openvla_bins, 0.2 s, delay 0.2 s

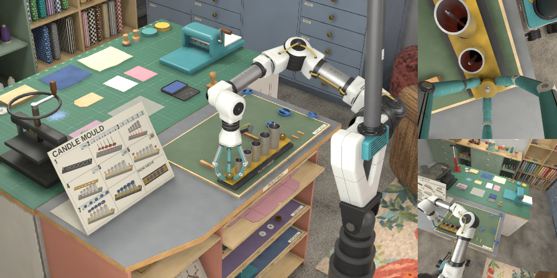R 73 130 2282, 0 84 55, 2 55 -84, 29, tips 0 -20 199, 19 10 199, -18 10 199. Base. Camera 2275, 1 -83 -55

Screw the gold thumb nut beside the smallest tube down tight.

128 129 129 129 90 105 55 128 128 128 128 128 128 128 128 128 128 128 128
